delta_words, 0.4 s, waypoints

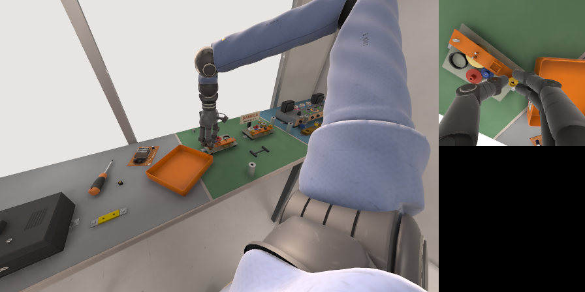R -43 423 588, 0 100 0, -47 0 -88, 9, tips 0 -18 176, 15 10 178, -15 18 177. Base. Head -40 37. Camera 487, 0 60 80, 100 0 0

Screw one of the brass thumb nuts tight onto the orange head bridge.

R left 1 near 2 cw 44 close 9t500504499i500498499m500495499 E500500
